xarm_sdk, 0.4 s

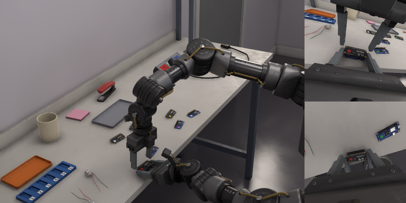R 630 -353 38, 4 -5 -100, -79 -61 0, 72. L 616 -335 13, 59 -75 -29, -79 -62 0, 65. Camera 874 958 974, -19 -86 -47, -97 23 -3
right.set_servo_cartesian([629.5, -352.6, 38.4, -179.8, -3.8, -52.3])
right.set_gripper_position(556)
left.set_servo_cartesian([615.6, -335.1, 13.2, 179.8, -73.2, -51.9])
left.set_gripper_position(503)

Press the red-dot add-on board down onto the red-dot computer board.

right.set_servo_cartesian([629.0, -352.9, 37.6, -179.8, -3.5, -52.3])
right.set_gripper_position(247)
left.set_servo_cartesian([615.6, -335.2, 12.7, 179.9, -73.1, -51.9])
left.set_gripper_position(481)
